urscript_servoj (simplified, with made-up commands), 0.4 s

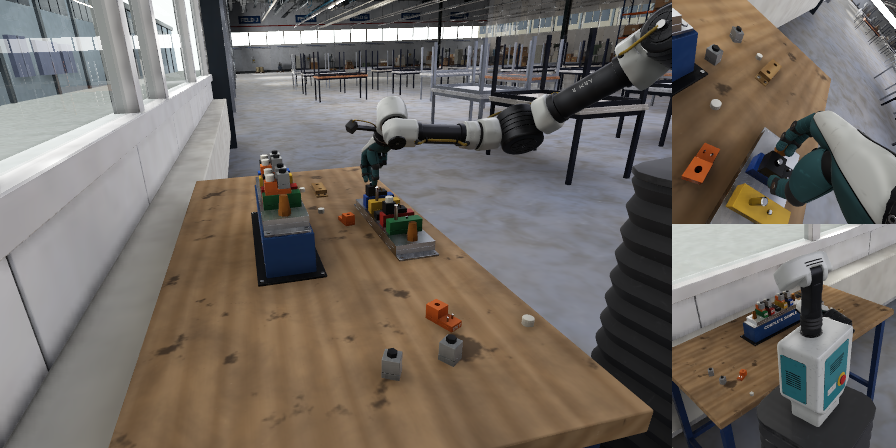R joints 20 50 69 9 -88 80, 385 -697 993, 1 -1 -100, -12 -99 0, 33, tips 15 23 124, 22 71 126, 6 71 125, -10 43 56, -22 42 51. Torso joints 448. Base. Camera 911 346 1327, -34 -86 -37, -92 38 -4
servoj([0.3416, 0.8641, 1.1991, 0.1612, -1.5305, 1.3960])
rq_move(169)
set_thumb([0.015, 0.023, 0.124])
set_index([0.022, 0.071, 0.126])
set_middle([0.006, 0.071, 0.125])
set_ring([-0.010, 0.043, 0.056])
set_little([-0.022, 0.042, 0.051])
set_torso([0.448])
set_base([0.000, 0.000, 0.0000])

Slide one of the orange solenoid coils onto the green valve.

servoj([0.3814, 0.7498, 1.3946, 0.0531, -1.7056, 1.3645])
rq_move(167)
set_thumb([0.015, 0.022, 0.124])
set_index([0.023, 0.071, 0.126])
set_middle([0.006, 0.071, 0.126])
set_ring([-0.010, 0.039, 0.063])
set_little([-0.021, 0.040, 0.056])
set_base([0.000, 0.000, -0.0001])
